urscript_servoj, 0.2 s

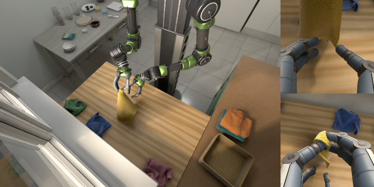R joints -20 -5 131 32 -83 86, 510 -26 1079, 70 10 -71, 24 -97 11, 0, tips 0 -6 142, 12 6 144, -12 6 144. L joints -37 -23 115 29 -34 85, 429 -17 924, 77 -12 -63, -13 -99 3, 30, tips 0 24 145, 12 -23 146, -12 -23 147. Torso joints 708. Base. Camera 820 407 1833, -40 -35 -85, -57 82 -7
servoj([-0.3483, -0.0789, 2.2806, 0.5541, -1.4461, 1.4949]) # right
rq_move(255) # right
set_thumb([0.000, -0.006, 0.142]) # right
set_index([0.012, 0.006, 0.144]) # right
set_middle([-0.012, 0.006, 0.144]) # right
servoj([-0.6528, -0.3991, 1.9996, 0.5064, -0.5918, 1.4869]) # left
rq_move(195) # left
set_thumb([0.000, 0.024, 0.145]) # left
set_index([0.012, -0.023, 0.146]) # left
set_middle([-0.012, -0.023, 0.147]) # left
set_torso([0.708])
set_base([0.000, 0.000, 0.0000])

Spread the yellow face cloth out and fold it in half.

set_thumb([0.000, 0.006, 0.135]) # right
set_index([0.012, -0.006, 0.139]) # right
set_middle([-0.012, -0.004, 0.139]) # right
servoj([-0.6905, -0.3644, 1.9607, 0.4681, -0.5736, 1.5263]) # left
set_thumb([0.000, 0.024, 0.146]) # left
set_index([0.012, -0.023, 0.147]) # left
set_base([0.000, 0.000, 0.0001])
